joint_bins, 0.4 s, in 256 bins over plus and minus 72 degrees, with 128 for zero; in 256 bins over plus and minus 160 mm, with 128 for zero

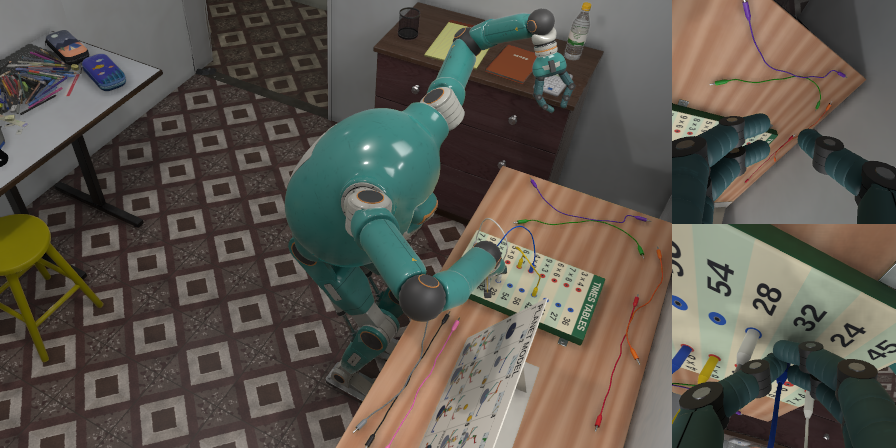R joints 122 76 -101 135 95 -37 -127, 372 -57 818, -2 53 -85, -90 -39 -22, 0, tips 0 -7 144, 12 0 144, -12 9 146. L joints 150 131 -79 123 -63 94 60, 368 401 1079, 45 -22 -86, 79 54 28, 21, tips 0 19 145, 12 -19 147, -12 -18 146. Torso joints 358. Base. Camera 558 -1258 2193, -33 61 -72, 88 48 0

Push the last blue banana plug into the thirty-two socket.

131 127 124 128 128 129 129 0 128 135 123 128 122 125 128 123 125 128 128 128 128 128 128 128 43 128 128 128 128 128 128 128 128 128 127 128 128 128
